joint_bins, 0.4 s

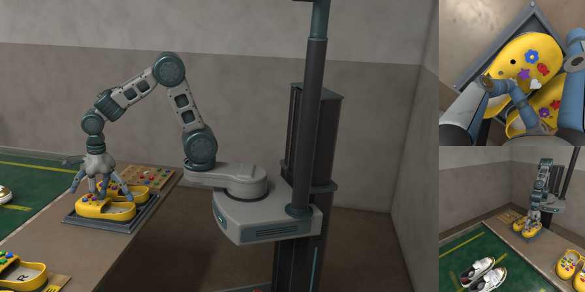R joints 25 -20 13 118 0 48 113, 543 -97 73, 1 0 -100, -46 -89 -1, 0, tips 0 -6 157, 106 0 151, 0 8 157, -107 0 151. Torso joints 536. Base. Camera 451 1114 722, -24 -90 -37, -97 25 2

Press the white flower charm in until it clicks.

131 128 115 128 128 141 121 0 128 126 129 126 128 129 128 130 129 129 128 128 128 128 128 128
